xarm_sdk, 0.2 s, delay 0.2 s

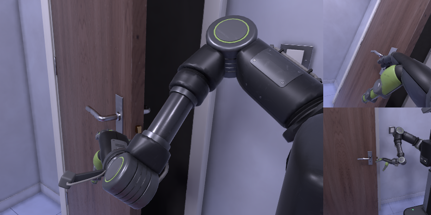R 501 -111 973, 65 -19 -73, 48 -65 59, 83, tips 16 -2 113, 25 100 110, 7 102 114, -11 102 110, -29 98 91. Camera 104 229 1267, 53 -79 -31, -82 -57 5
arm.set_servo_cartesian([500.6, -111.4, 972.8, 141.1, -19.3, 51.2])
arm.set_gripper_position(850)
arm.move_thumb(16.1, -2.0, 113.3)
arm.move_index(25.1, 100.2, 109.7)
arm.move_middle(6.5, 102.2, 114.3)
arm.move_ring(-11.5, 101.9, 110.0)
arm.move_little(-29.3, 97.5, 90.9)

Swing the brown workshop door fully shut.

arm.set_servo_cartesian([548.0, -121.4, 1064.7, 146.8, -12.6, 40.7])
arm.move_thumb(16.0, -2.0, 113.3)
